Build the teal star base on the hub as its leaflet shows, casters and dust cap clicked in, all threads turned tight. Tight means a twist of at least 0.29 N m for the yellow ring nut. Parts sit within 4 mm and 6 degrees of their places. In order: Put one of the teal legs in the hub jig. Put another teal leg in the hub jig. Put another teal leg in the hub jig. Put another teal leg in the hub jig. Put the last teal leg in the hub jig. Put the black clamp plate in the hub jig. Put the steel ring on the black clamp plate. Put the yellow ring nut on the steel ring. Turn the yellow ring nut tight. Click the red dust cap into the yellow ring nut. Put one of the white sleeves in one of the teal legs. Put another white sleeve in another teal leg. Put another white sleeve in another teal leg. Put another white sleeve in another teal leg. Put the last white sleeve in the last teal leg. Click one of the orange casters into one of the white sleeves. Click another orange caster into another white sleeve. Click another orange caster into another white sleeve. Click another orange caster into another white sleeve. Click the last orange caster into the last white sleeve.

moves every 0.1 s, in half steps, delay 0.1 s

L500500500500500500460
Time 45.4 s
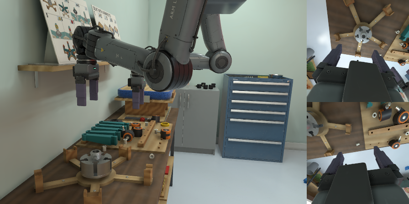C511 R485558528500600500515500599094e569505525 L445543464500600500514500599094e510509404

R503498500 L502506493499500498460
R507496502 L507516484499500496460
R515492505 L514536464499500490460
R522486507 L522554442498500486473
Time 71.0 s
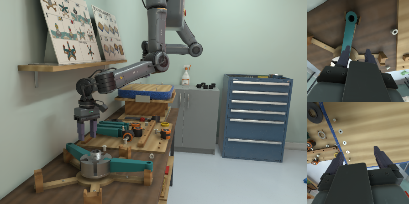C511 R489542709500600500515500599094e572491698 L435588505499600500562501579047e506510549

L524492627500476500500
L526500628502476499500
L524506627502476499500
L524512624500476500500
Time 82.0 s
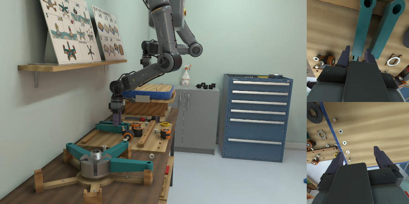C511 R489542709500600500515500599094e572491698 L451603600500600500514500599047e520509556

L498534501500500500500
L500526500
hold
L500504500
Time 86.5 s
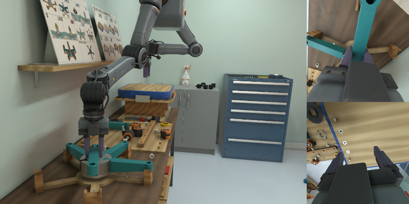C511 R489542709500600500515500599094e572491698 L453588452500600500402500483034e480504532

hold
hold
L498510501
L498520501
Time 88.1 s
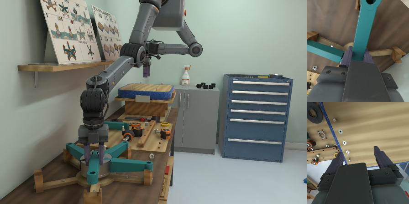C511 R489542709500600500515500599094e572491698 L453594452500600500401500483034e478502529

L500536497
L500542497
L500538497498500501513
L500522497
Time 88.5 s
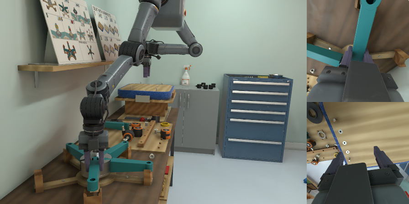C511 R489542709500600500515500599094e572491698 L453601452501600500401501483034e477500525

hold
L500498497500500500500
hold
hold
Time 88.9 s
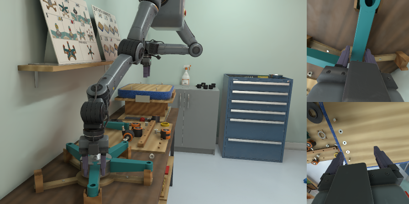C511 R489542709500600500515500599094e572491698 L453603452500600500401500483047e477498523

hold
hold
L500484500
L500464500
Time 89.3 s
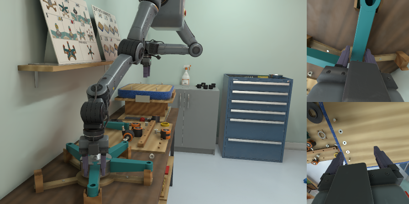C511 R489542709500600500515500599094e572491698 L453603452500600500401500483047e477498523

L499434508500502500500
L497408518500506500500
L490404543499514498500
L486412570499522498500
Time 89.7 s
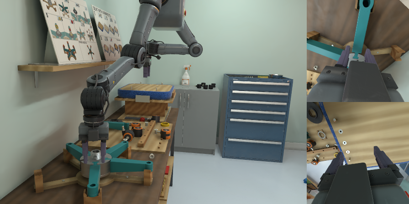C511 R489542709500600500515500599094e572491698 L453589454500600500401500485047e480504533

L483428594497530500500
L483442607497534500500
L484456614497536500500
L487468617497538500500
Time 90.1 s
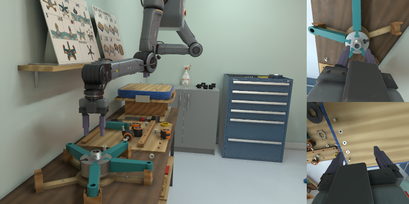C511 R489542709500600500515500599094e572491698 L449572472500600497400500506047e493510550

L489476620497540500500
L492482623498540501500
L493490621497540503500
L495494623497540503500
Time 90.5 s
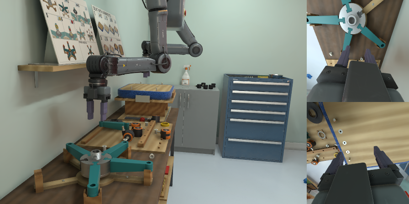C511 R489542709500600500515500599094e572491698 L446566498498600494406500534047e510511563

L498498623497540503500
L499502622497540503500
L502506622498542501500
L503510621497542503500
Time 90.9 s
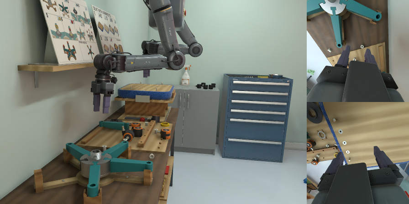C511 R489542709500600500515500599094e572491698 L445565525494600492421500561047e528507568

L503514621498540504500
L506518621498540504500
L508520623498540504500
L512524621500540503500
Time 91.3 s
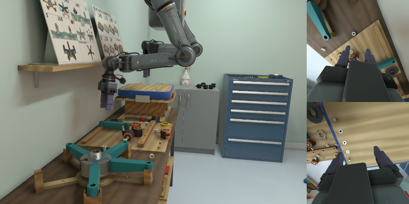C511 R489542709500600500515500599094e572491698 L445568552490599492443501582047e539502555

L513530620501540504500
L513534620501542504500e451510461
L518538616498540504500e442516478
L518542613498538504500e443520498
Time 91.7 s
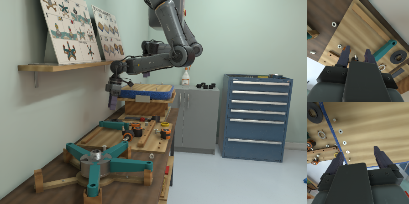C511 R489542709500600500515500599094e572491698 L447574579485599495471500596047e531502539

L520550609501538504500e454520521
L519556605501536504500e467520539
L517562594500532503500
L514566578501526502500
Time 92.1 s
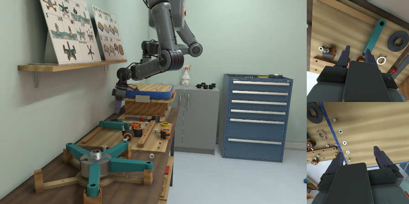C511 R489542709500600500515500599094e572491698 L451584603481598500499500600047e520507542

L508556549501516502500
L501540523501508502500
L497520505
hold
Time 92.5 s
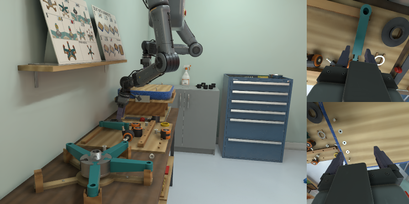C511 R489542709500600500515500599094e572491698 L453597615479598502513500599047e517509551

hold
hold
L497512500500502500500
L496526501
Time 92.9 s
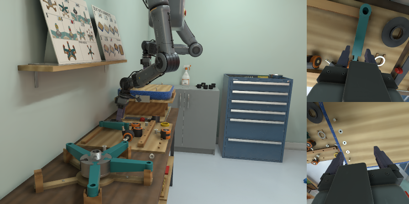C511 R489542709500600500515500599094e572491698 L453597615479598503513500599047e517509552

L493536501
L490542501
L491538502
L493528501
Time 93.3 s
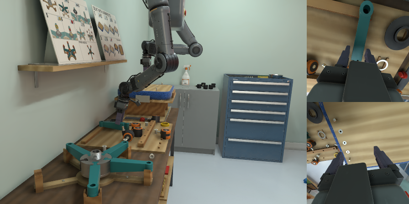C511 R489542709500600500515500599094e572491698 L451605616479598503514500599047e516510555

L496516501
hold
hold
L502500499500500500460
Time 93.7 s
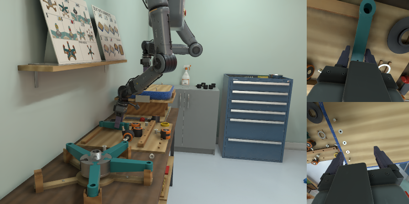C511 R489542709500600500515500599094e572491698 L450609616479598503514500599047e514510558

L502500499500500500460
L500500500500500500460
L500500500500500500460
hold
hold
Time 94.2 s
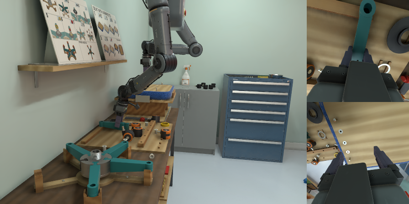C511 R489542709500600500515500599094e572491698 L450608616479598503514500599034e515510558

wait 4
L500484500
L499462496
L490430482500498500500
L482408463500496500500
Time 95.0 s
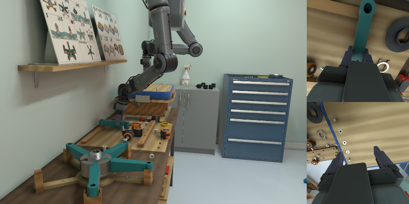C511 R489542709500600500515500599094e572491698 L450605615479598503514500599034e516510556

L471408435500492500500
L464422412500488500500
L460438398500488500500
L459452390500486500500
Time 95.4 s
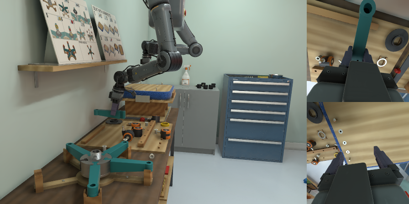C511 R489542709500600500515500599094e572491698 L445586602480598502508500600034e520507544

L461462386500484500500
L464470381498486501500
L466476377498486501500
L467480373498484501500
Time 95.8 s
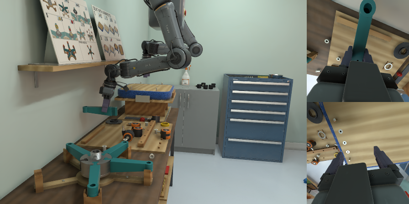C511 R489542709500600500515500599094e572491698 L437577576480598500498499600034e532504548

L470486373498484501500
L474488372498484501500
L478492369498482501500
L479494371498484501500
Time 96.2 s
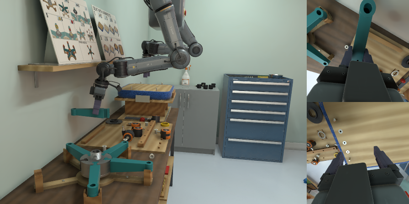C511 R489542709500600500515500599094e572491698 L431573548480598498486499599034e530506566

L480496369497484500500
L483498370497484500500
L486500367498484501500
L490504369500484500500
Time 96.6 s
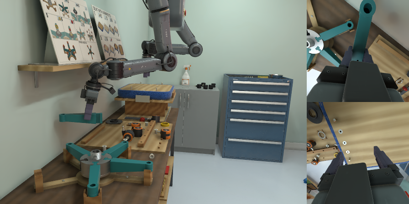C511 R489542709500600500515500599094e572491698 L428573520480598495475500597034e514510572

L492508370500484500500
L493510369498484501500
L497516371498484501500
L501524372497486500500
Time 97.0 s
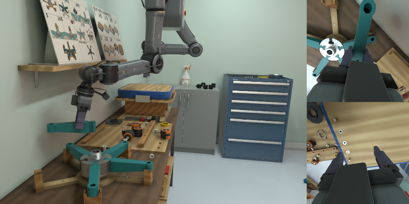C511 R489542709500600500515500599094e572491698 L427575492480598493463499593034e497511561

L501536381497486500500
L499546398498488501500
L500544432500492500500
L497534466
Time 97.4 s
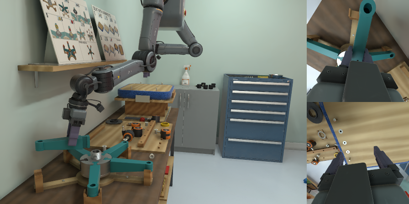C511 R489542709500600500515500599094e572491698 L428584466481598491454499589034e490508541

L498520489
L500506497
hold
hold
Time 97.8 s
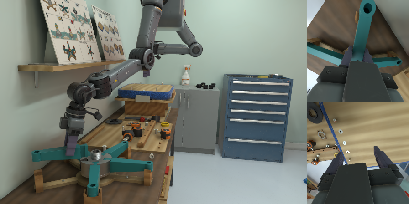C511 R489542709500600500515500599094e572491698 L428589462482598491453499588034e488506535

hold
hold
L498500501498500501500
hold
hold
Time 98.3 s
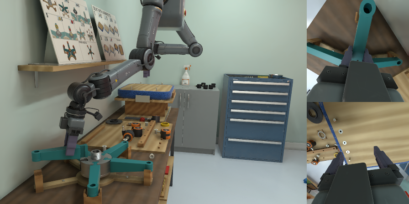C511 R489542709500600500515500599094e572491698 L427589462481598490453500588034e488506536

hold
L499508498
L500518500
L500520500
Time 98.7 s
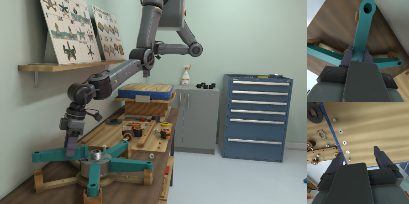C511 R489542709500600500515500599094e572491698 L427590462481598490453500588034e488506535

L500516500497500500500
L500508500
L500502500
hold
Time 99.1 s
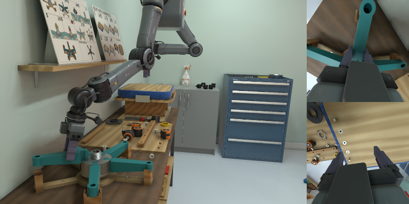C511 R489542709500600500515500599094e572491698 L428593462481598489453501588034e488506534

hold
hold
L500518500
L500536500
L499542498
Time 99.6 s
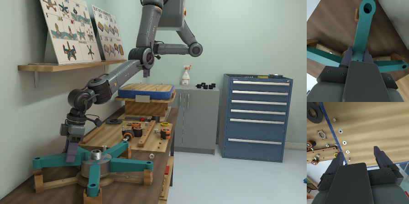C511 R489542709500600500515500599094e572491698 L428596462482598489453501588034e488506534

L499538498500498500513
L500524500
hold
hold
